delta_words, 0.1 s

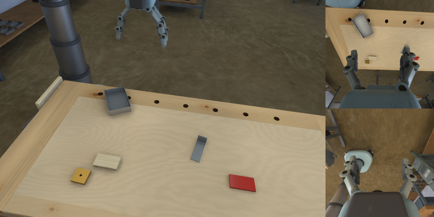R -933 277 560, 0 100 0, -99 0 15, 104. L -46 280 547, 0 100 0, 99 0 -15, 104. Camera 556, 3 70 71, 100 -5 0

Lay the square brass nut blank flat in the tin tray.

R near 1 L left 22 down 2 near 41 tipnear 1
